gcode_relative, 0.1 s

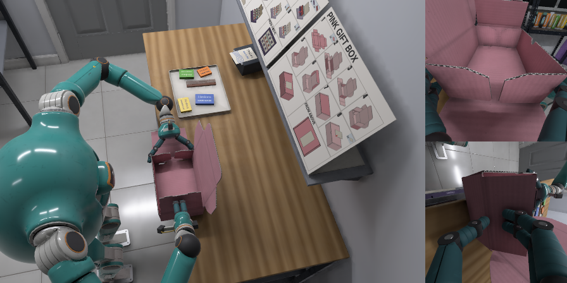R 387 -113 929, 0 72 -70, 2 70 72, 19, tips 0 -19 146, 12 18 146, -12 17 147. L 401 130 861, 0 -96 -29, -100 0 2, 126, tips 0 94 133, 12 -95 133, -12 -90 136. Base. Camera 335 -531 2120, 16 49 -86, 98 -21 7

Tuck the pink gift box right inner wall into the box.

T1 G91 G1 X-0.3 Y1.1 Z-0.4 A0.0 B0.0 C0.0 S20.2
T1 M100 (middle) 0.0 1.1 -0.5
